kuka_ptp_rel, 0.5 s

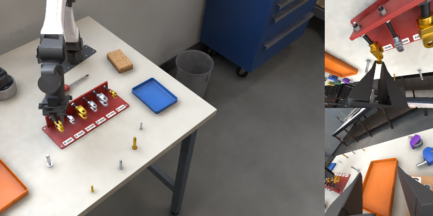R joints -67 -22 156 54 21 106, 275 -362 129, 84 40 -36, 26 -89 -38, 75. L joints 49 15 98 42 90 -1, 321 -4 84, 28 -33 -90, 77 64 1, 13. Camera 1035 -504 1066, -37 57 -73, 79 60 7

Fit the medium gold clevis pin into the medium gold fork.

L: PTP_REL {A1 -0.04, A2 0.21, A3 2.11, A4 -2.51, A5 -0.09, A6 0.00}
L: GRIP(2.7)
